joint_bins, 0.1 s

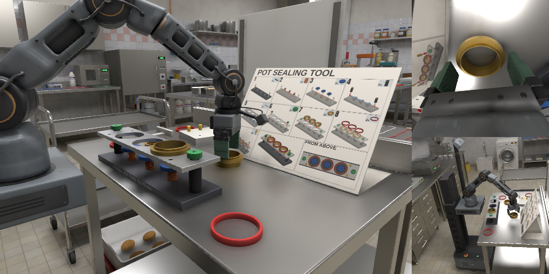R joints 21 42 86 0 53 38, 546 -191 45, -1 0 -100, -86 -51 1, 94. Torso joints 519. Base. Camera 24 -754 273, 60 76 -24, 78 -62 -1

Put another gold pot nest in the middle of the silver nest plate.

128 129 129 128 126 128 255 128 128 128 128
